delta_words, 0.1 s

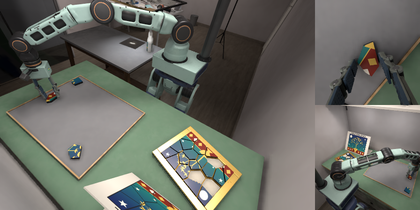R -520 588 603, 1 100 0, -96 1 -26, 50. Base. Camera 628, 8 71 70, 99 -11 0

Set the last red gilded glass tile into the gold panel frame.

R down 2 tipaway 0 B500500500
